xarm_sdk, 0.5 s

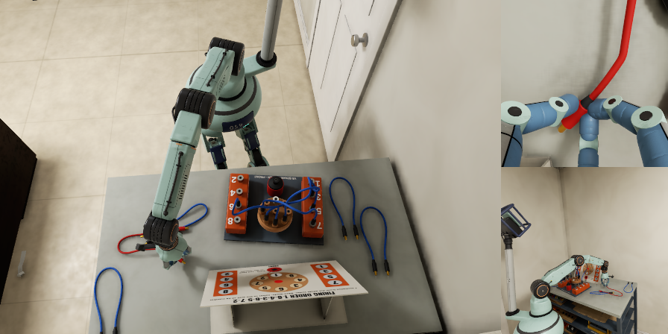R 505 -432 36, 0 -1 -100, -62 78 -1, 6, tips 0 -15 145, 7 8 144, -4 7 142. Base. Camera 906 -359 1213, -44 21 -87, 44 90 0
arm.set_servo_cartesian([504.6, -431.9, 35.7, -179.4, -0.5, -141.5])
arm.set_gripper_position(36)
arm.move_thumb(0.0, -14.5, 144.9)
arm.move_index(6.9, 7.6, 143.7)
arm.move_middle(-3.9, 7.4, 141.9)
base.move(0.0, 0.0, 0.0)

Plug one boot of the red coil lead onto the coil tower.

arm.set_servo_cartesian([489.7, -427.8, 149.2, -173.4, -6.1, -138.3])
arm.set_gripper_position(114)
arm.move_thumb(0.0, 10.6, 129.8)
arm.move_index(-19.1, -11.5, 120.6)
arm.move_middle(17.2, -9.6, 121.9)
base.move(0.2, 0.0, 0.0)
